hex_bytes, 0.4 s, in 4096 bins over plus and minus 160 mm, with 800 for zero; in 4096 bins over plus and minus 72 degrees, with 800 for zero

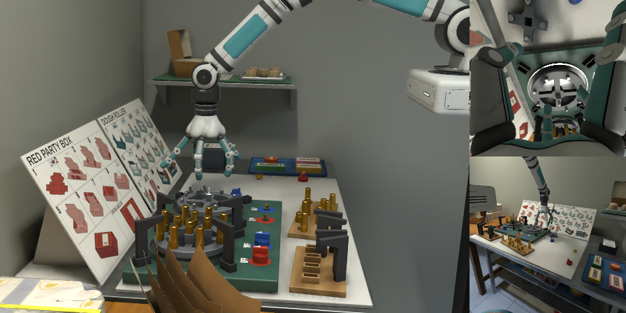R -72 392 1473, 0 100 0, 41 0 -91, 123, tips 0 -71 147, 113 -37 129, 40 55 147, -40 55 147, -109 -35 133. Base. Camera 525, 0 24 97, 100 -2 0

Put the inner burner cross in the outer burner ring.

87B6428707FF7FE9AC6718008818008008008007997797FF85977A7FF800800800800800800
